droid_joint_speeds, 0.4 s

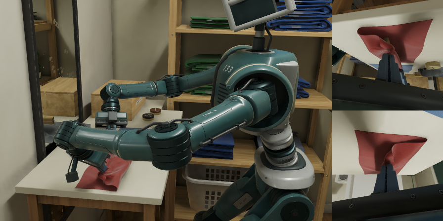R joints 67 20 -70 73 102 -74 110, 503 24 57, -18 63 -76, -92 -38 -9, 1. L joints 76 51 -85 79 -55 77 -93, 487 199 59, -19 -64 -74, 93 -37 8, 2. Torso joints 331. Base. Camera 191 1116 542, 11 -95 -30, -99 -12 2

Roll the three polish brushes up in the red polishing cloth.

[-0.10, 0.16, 0.02, 0.22, 0.01, 0.30, 0.64, 0.98, -0.08, 0.15, 0.02, 0.13, 0.14, -0.26, 0.52, 1.00, 0.001, 0.000, 0.000, 0.000]
